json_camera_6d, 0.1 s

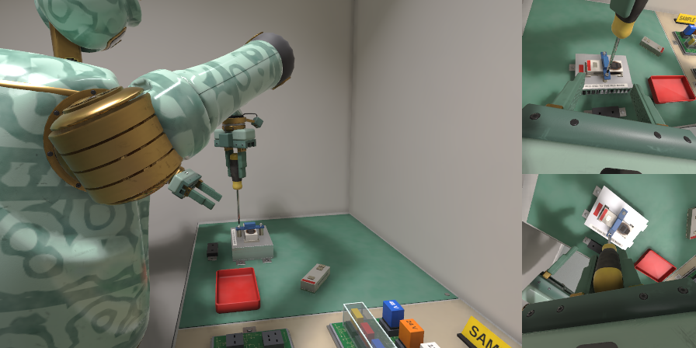R -67 -3 863, 5 97 22, 81 9 -58, 29. L -135 76 887, 84 55 0, -12 19 -97, 70. Base. Camera 388, -3 -98 -19
{"right": {"position": [-0.067, -0.003, 0.863], "rotation": [0.588, -0.206, 0.782, 0.807, 0.094, -0.582], "gripper": 0.029}, "left": {"position": [-0.135, 0.076, 0.887], "rotation": [0.531, -0.816, -0.227, -0.123, 0.191, -0.974], "gripper": 0.070}, "base": [0.000, 0.000, 0.000]}

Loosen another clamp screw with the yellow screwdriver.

{"right": {"position": [-0.067, -0.003, 0.862], "rotation": [0.904, -0.141, 0.403, 0.423, 0.166, -0.891], "gripper": 0.000}, "left": {"position": [-0.135, 0.076, 0.887], "rotation": [0.531, -0.816, -0.227, -0.123, 0.191, -0.974], "gripper": 0.070}, "base": [0.000, 0.000, 0.000]}
